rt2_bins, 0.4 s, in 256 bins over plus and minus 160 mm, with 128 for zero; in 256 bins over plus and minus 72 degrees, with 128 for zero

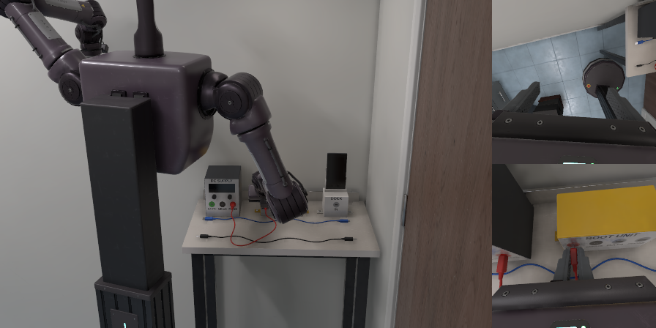R 536 -135 56, 63 20 -75, 30 -95 0, 10. L 369 413 454, 0 0 -100, 0 -100 0, 110. Base. Camera -1119 -699 874, 87 34 -35, 35 -94 -1

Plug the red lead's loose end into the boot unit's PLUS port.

0 130 129 128 128 128 128 255 128 128 128 128 128 128 0 128 128 128
